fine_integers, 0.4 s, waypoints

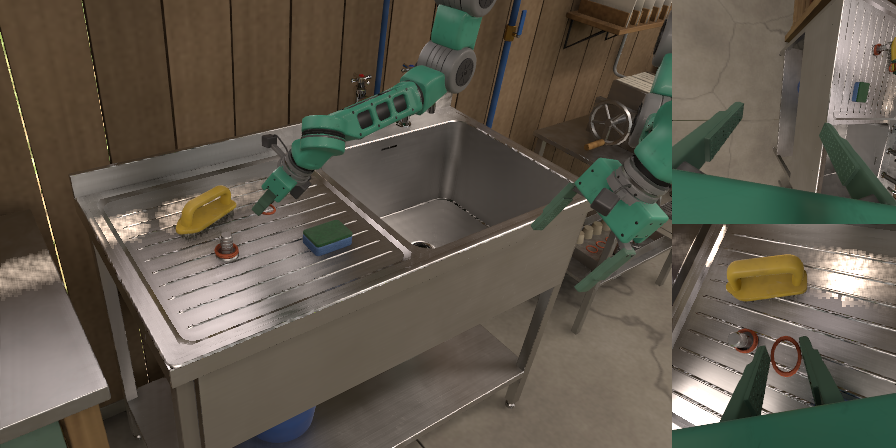R 244 -521 91, -10 -55 -83, -99 16 1, 39. L 478 38 283, -2 -41 -91, -75 -60 29, 104. Base. Camera 1244 -138 800, -80 -18 -57, -26 96 6
24411,-52107,9089,17104,-20142,5120,3865,47827,3766,28310,24966,-11285,2141,10400,0,0,0

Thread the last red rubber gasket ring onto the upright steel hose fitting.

31348,-57408,9272,19239,-18540,5904,3838,47837,3752,28316,24963,-11286,2131,10400,5,-4,3
